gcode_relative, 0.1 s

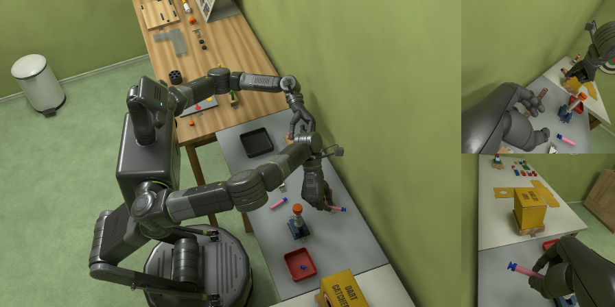R 587 -176 160, 41 -12 -91, -41 -91 -7, 0, tips 15 36 124, 16 57 126, 7 44 67, -10 41 60, -22 41 54. L 525 133 155, -45 -79 -42, -87 50 0, 26, tips 15 -26 125, 24 -67 126, 6 -67 125, -10 -41 66, -22 -39 59. Base. Camera 416 -1013 1466, -8 64 -76, 99 -3 -14

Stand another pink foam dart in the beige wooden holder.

T1 G91 G1 X-7.5 Y16.7 Z2.6 A0.0 B-1.3 C5.7 S0.0
T1 M100 (index) 0.0 -0.3 -1.0
T1 M100 (little) -0.3 0.0 -2.1
